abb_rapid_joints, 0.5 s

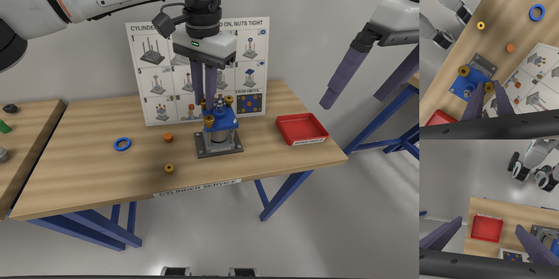R joints 123 54 -104 94 -70 102 -153, 455 -313 197, 0 0 -100, -21 98 0, 128. L joints 105 9 -92 69 -76 96 -155, 512 17 140, 0 0 -100, 58 81 0, 24. Torso joints 279. Base. Head 0 50. Camera 147 1 424, 64 1 -77, 1 -100 0
T_ROB_R: MoveAbsJ [123.1,54.4,-104.1,93.7,-70.0,102.0,-153.1], vmax, fine, tool0;
T_ROB_R: g_MoveTo 128.0;
T_ROB_L: MoveAbsJ [105.3,8.6,-92.1,69.0,-76.1,95.5,-154.8], vmax, fine, tool0;
T_ROB_L: g_MoveTo 23.6;
Set_torso [279.5];
Set_base [0.0,0.0,0.0];
Set_head [0.5,50.3];

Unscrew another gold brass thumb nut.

T_ROB_L: MoveAbsJ [108.2,8.2,-97.0,68.8,-71.7,92.7,-89.9], vmax, fine, tool0;
T_ROB_L: g_MoveTo 0.0;
Set_base [-0.1,0.0,0.0];
